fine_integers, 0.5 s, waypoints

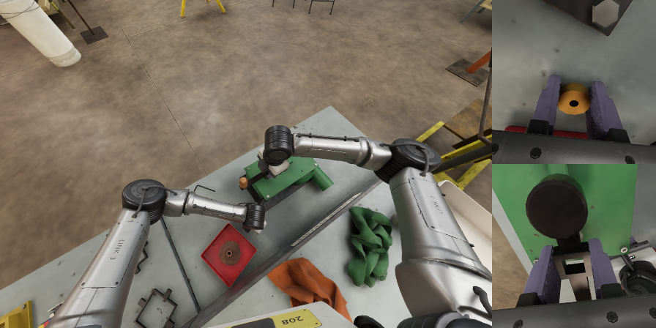R 437 -137 208, 0 0 -100, -92 -39 0, 32. L 289 -50 12, 0 0 -100, -78 -62 0, 30. Base. Camera 220 -11 753, 42 -8 -90, -18 -98 0
43719,-13681,20846,26174,-17366,-13,3181,28881,-5024,1242,28309,-13608,-25,2960,0,0,0

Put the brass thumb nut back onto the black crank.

43719,-13681,20046,26183,-17386,21,0,28894,-4983,1336,28354,-13515,10,39,2,0,3
